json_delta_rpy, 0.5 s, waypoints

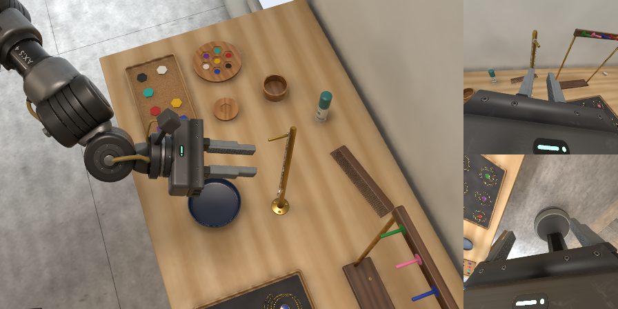R 495 65 1082, 0 0 -100, 0 -100 0, 110. L 437 611 1082, 85 46 -25, 46 -89 -6, 26. Camera 575 313 1777, -21 38 -90, 90 43 -3

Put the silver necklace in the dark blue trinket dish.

{"right": {"position": {"x": 0.6, "y": -0.1, "z": -0.3}}, "left": {"position": {"x": -0.8, "y": 15.3, "z": 12.0}, "rotation": {"roll": 4.0, "pitch": -14.5, "yaw": 3.6}}}
